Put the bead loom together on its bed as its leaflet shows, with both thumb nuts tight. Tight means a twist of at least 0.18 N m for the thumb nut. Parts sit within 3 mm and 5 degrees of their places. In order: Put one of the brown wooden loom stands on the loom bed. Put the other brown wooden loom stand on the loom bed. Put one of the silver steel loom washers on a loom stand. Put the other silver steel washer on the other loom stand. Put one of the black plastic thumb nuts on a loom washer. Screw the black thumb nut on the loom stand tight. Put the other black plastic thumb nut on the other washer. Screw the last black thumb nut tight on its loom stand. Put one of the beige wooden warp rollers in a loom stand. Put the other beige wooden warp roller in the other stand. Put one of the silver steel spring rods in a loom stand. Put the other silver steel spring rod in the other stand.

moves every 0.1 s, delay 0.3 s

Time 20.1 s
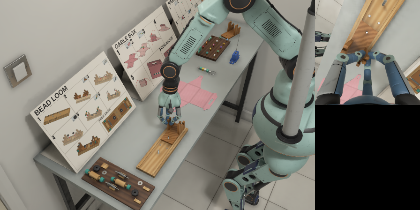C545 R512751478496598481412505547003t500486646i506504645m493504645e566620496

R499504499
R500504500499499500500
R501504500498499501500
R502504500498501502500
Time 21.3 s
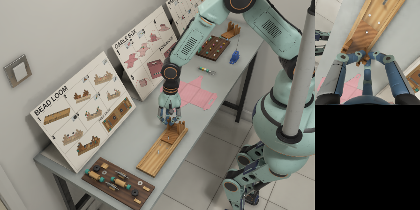C545 R512751478495599483411503546003t500487646i506505645m493504645e566619495

hold
R500499499
R499497499
R499495498504499499500
R499495496507499497500
R500499497
R500504499
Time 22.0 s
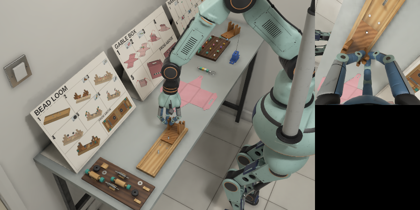C545 R512750478495599483411504546003t500486646i506505645m493504645e566619495

R500504501499499500500
R499503501498498501500
R501503501498501502500
R502502501498503502500
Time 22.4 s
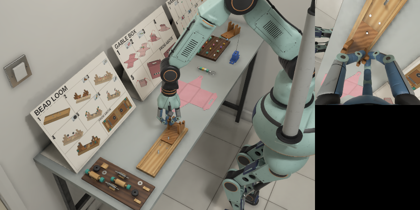C545 R512750477498599490411503545003t500486646i506504645m493504645e566619493

R502502501498501501500
R500502501498499501500
hold
hold
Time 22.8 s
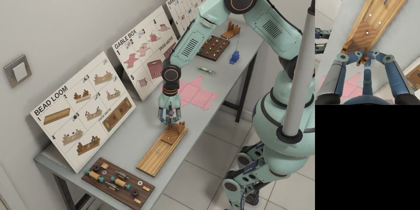C545 R512751478496599487411502546003t500486646i506504645m493504645e566619494

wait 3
Rt500511495i496494497m504494497
Rt500501500i499500500m501500500
Rt500498500i502501500m498501500
Rt500496500i504502500m496502500
Rt500490499i513506500m489506500
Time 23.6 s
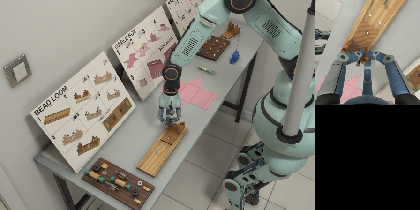C545 R512751478495599485411502545003t500486646i506505645m493504645e566619495

Rt500489500i515507501m487507501
Rt500494500i511505501m490505501
Rt500499500i505502501
Rt500502500m498501501
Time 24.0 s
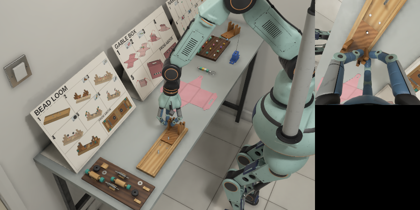C545 R512751478495599485411502545018t500479646i512509645m487508645e566619495

hold
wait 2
R501489501t500497500i503501500m497501500
R501477504
R502469509501501500500m498501500
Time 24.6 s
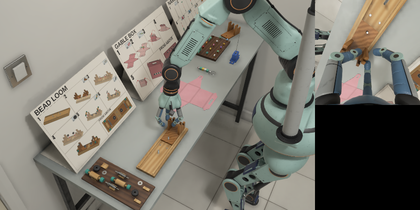C545 R512751478495599485411502545032t500476646i520512646m479512647e566619495

R503467515502504500500m499501500
R506475532508511501500
R508487549515517502500
R509496551519518506500
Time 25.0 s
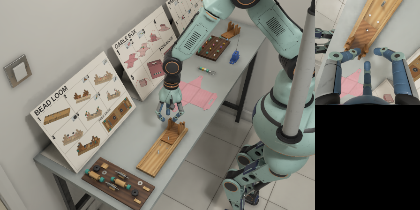C545 R513743480495599485411502546037t500473646i523513646m477513647e571614496

R508501545521517510500
R508502542521516511500
R508502541521515512500
R509502541520515513500
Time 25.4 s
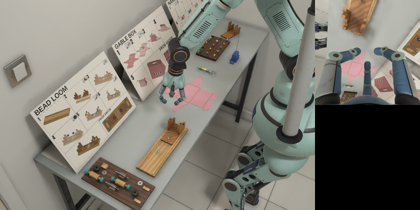C545 R516736498489599505423488563038t500473646i523513646m476513647e579608499

R509502542519515514500
R511503551518518514500
R514503559515520513500
R518504564510521510500
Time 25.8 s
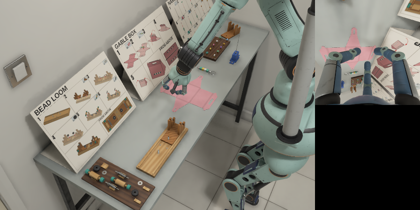C545 R519736517477590537444457571038t500473646i523513646m476514647e580607499

R520503565505522508500
R522503565501523506500
R523503564500522505500
R524503564500522505500
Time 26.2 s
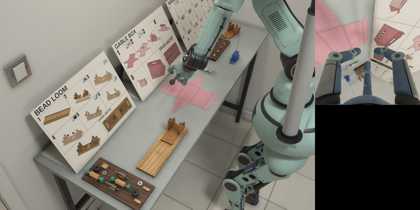C545 R525737543477576561474435571038t500473646i523513646m476514647e576611504

R525503564500522506500
R527503563500522506500
R529503563501522506500
R530503561501522507500
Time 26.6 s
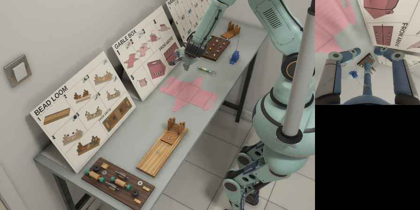C545 R535738571492575566505434575038t500473646i523513646m476514647e576614518

R532503561501522507500
R533503560501521506500
R534503560501522505500
R536503560500523504500
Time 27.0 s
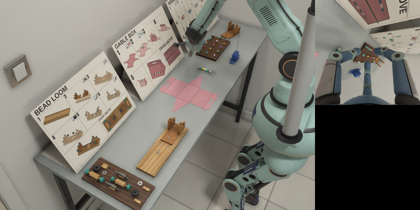C545 R547739599506574566535436568038t500473646i523513646m476514647e579618531

R537503558499523502500
R538503558499524499500
R538503557500524497500
R539503555504523496500
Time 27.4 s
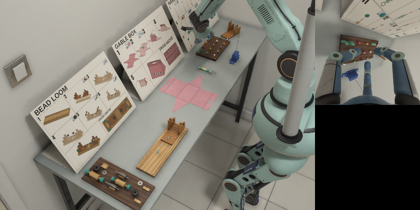C545 R563740625522575562561440552038t500473646i523513646m476514647e583624546

R541504553509522496500
R539506548512518498500
R535508542512513500500
R526510530509507500500
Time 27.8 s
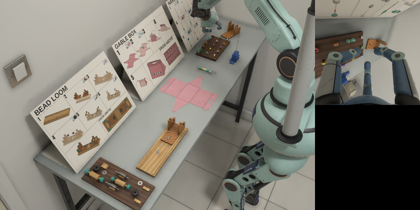C545 R578741647542575551573439531038t500473646i523513646m476514647e586639561

R517512517
R508509508
hold
hold
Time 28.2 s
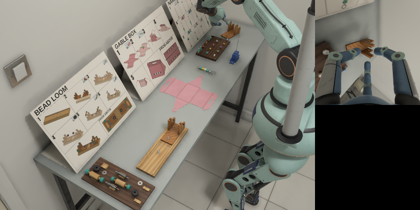C545 R595744668556567550576435502038t500473646i523513646m476514647e591653572

hold
hold
hold
hold
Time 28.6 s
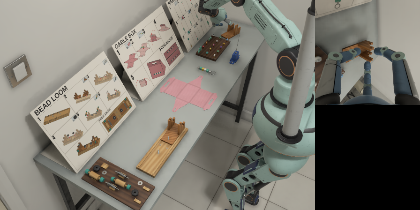C545 R597746670556566551576435501038t500473646i523513646m476514647e592656573

R503504504
R506508507
R508510509
R508510509
R510512509
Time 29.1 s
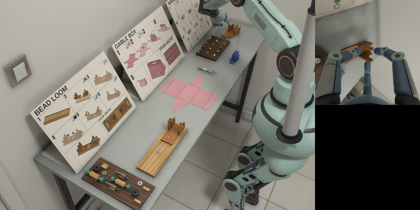C545 R598747671556566551576435501038t500473646i523513646m476514647e592656573

R511512509501500500500
R510512508
R507509507
R505505504
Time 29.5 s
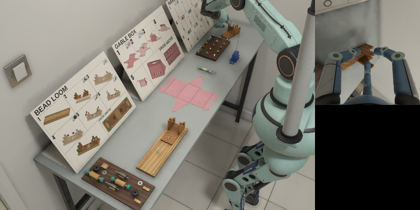C545 R602752675556566551576435501038t500473646i523513646m476514647e594662576

hold
hold
hold
Rt500505500i496498500m505497500
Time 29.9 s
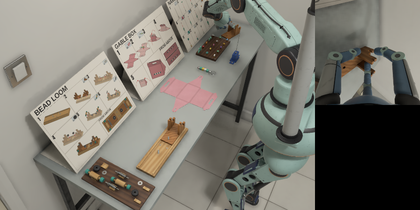C545 R605755677556565551576435501038t500473646i523513646m476514647e595666578

hold
Rt500505500
Rt500505500i496498500m505497500
Rt500505500i496498500m505497500
Rt500505500m505497500
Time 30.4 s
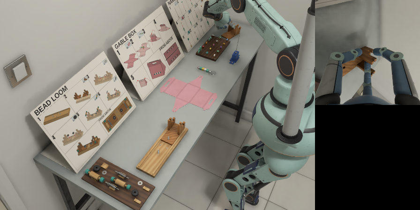C545 R605755677556565551576435501030t500477646i520511646m480511647e595666578

Rt500505500i496498500m505497499
Rt500505500i496498500m505497499
Rt500505500m505497500
Rt500505500i496498500m501500500
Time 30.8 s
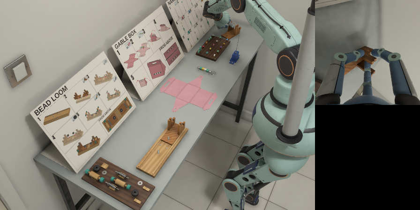C545 R605755677556565551576435501020t500483646i517509646m485509647e595666578

Rt500499500i496498500
Ri496498500m500500499
Ri496497500
Ri495497500
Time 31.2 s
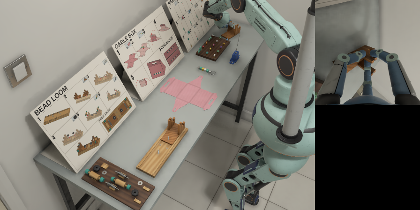C545 R605755677556565551576435501012t500487647i513508647m487508648e595666578

Ri495497500
Ri494498500
Rt500502499i496499498m503498498
Rt500507497i491496494m509494495
Rt500511495i486493490m515491492
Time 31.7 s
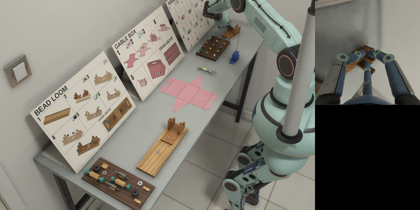C545 R605755677556565551576435501012t500485647i510504648m486508647e595666578

Rt500511495i485493490m516491491
Rm516492491
Rt500508496i486496492
hold
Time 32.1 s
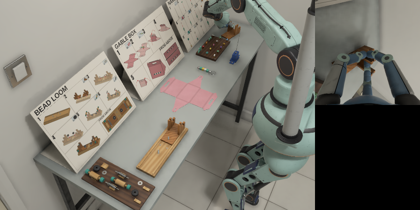C545 R605755677556565551576435501005t500490645i507501645m488506646e596666578

hold
R500492500
R499482500
R496471496498499499500
R490466489494497499500
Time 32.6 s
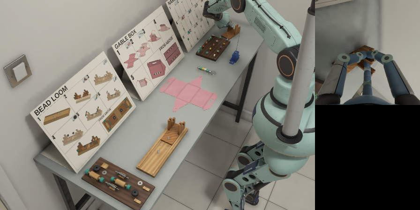C545 R605755677556565551576435501004t500490645i506501645m488507646e595666578

R480465477489493498500
R472468465485489498500
R465471458482486498500
R463473454480485498500i486497492m516491491
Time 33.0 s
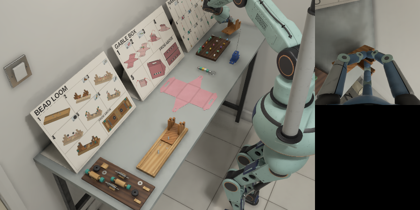C545 R603744675555567550575434505004t500490645i506501645m488507646e595657575

R462476452479483498500
R461479450478482499500
R461484448478481500500
R461488448479480500500
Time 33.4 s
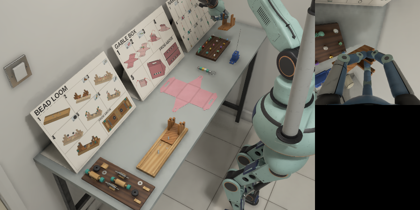C545 R589731658548576543569437536004t500490645i506501645m488507646e592639564

R462492446480479501500
R463495445480479502500i486498493m517492490
R465497445481478503500
R466498444481477504500
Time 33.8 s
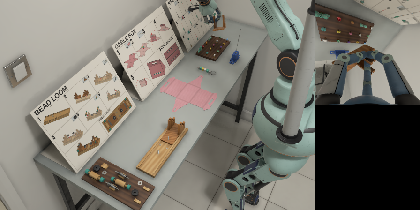C545 R572724635539587531552452571004t500490645i506501645m487506646e589627553

R466499443482476505500
R466499442483476506500
R468500442483476507500
R470500442484476508500
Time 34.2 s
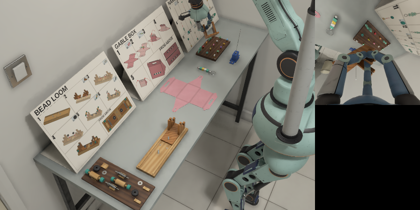C545 R557723610527595518525476594004t500490645i506501645m488507646e587619543

R471501442485476509500
R471500440486475510500
R472500440487475510500
R473501440488475511500i485499492
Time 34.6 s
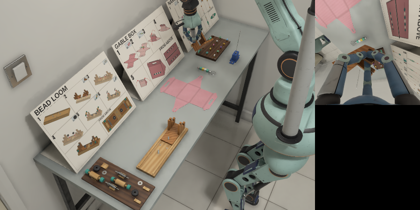C545 R543723585515599503489499599004t500490645i506501645m488507646e587613534

R475501439489475513500
R476501438489475514500
R477501438490476514500
R478501438491476515500
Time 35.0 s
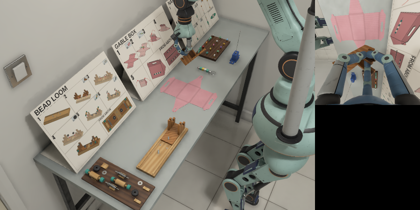C545 R530723558502599488452512587004t500491645i506501645m488507646e586610526

R479501437492476516500
R480500437493477517500
R481500436494477518500
R482501435495477519500i486500493m517491490
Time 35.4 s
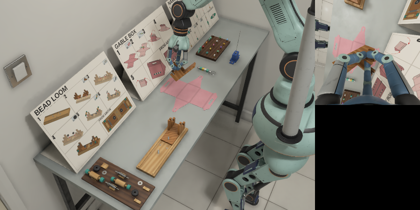C545 R520723530489596473422508562004t500491645i506501645m488507646e586607518

R484502436495478520500
R485501436496479521500
R486501436497480521500
R488501435497480521500
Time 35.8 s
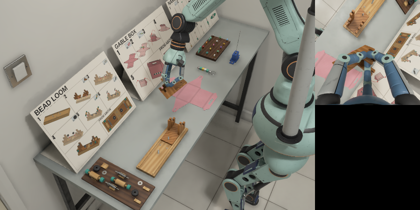C545 R512723502477589460406490532004t500491645i506501645m488507646e585606511

R488502434498481522500
R489502435499482523500
R490506436500483523500
R492512442500486522500
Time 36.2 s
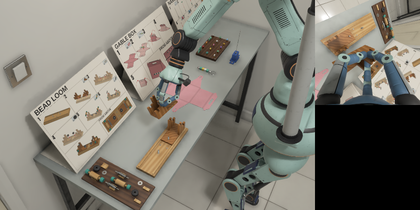C545 R506723474466578447408462503004t500491645i506502645m488507646e581607504

R494525458500490516500
R496534475500494510500i486494491m515491491
R498532488499497505500
R500524497
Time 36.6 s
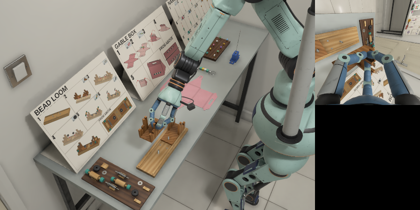C545 R501725446457565438427434482004t500491645i506502645m488507646e574612494

R501513500
hold
hold
hold
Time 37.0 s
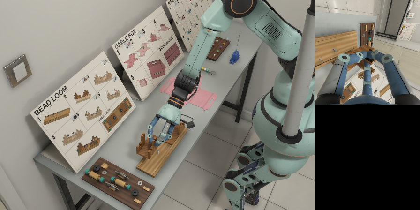C545 R500738439455561435434428478004t500491645i506501645m487506646e564621490

hold
R502503495500501500500
R505506491500503500500
R506507489500503500500
R505506491499503500500
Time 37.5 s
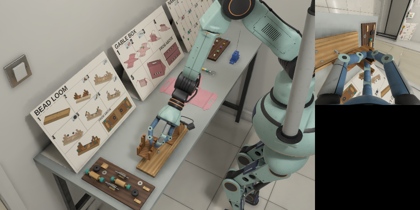C545 R501739439455561435434428478004t500490645i506501645m487506646e563622490

R504506494499503500500
R503505496500503500500
R501504498500502500500
hold
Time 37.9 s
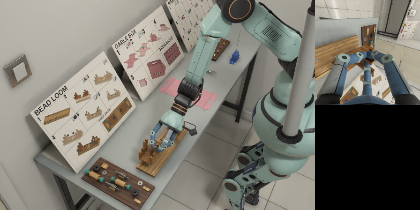C545 R503742435452561436433428482004t500490645i506501645m487506646e562623487

R500500500
hold
hold
hold
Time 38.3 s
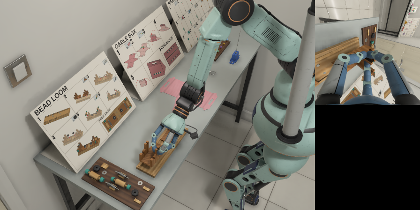C545 R503743434450560438433428484004t500490645i506501645m487506646e562624485

hold
R500502500i486496492m516492491
R501505500499500499500
R500505500
R499504500
R501503500
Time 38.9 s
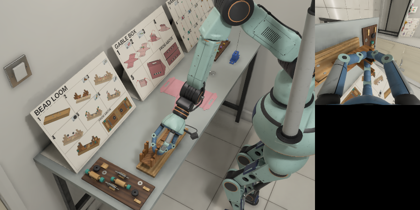C545 R503744434450560437433428484004t500490645i506501645m487507646e562624485

R502503499
R501503500
R500505500
R499507500
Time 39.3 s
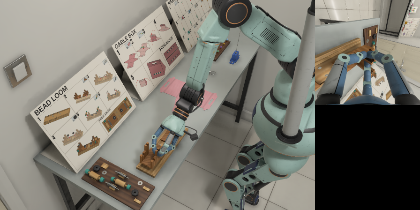C545 R503746434451560437432428484004t500491645i506501645m487507646e560626485

R499508500
R500508501
R500507500
R500505499501499500500
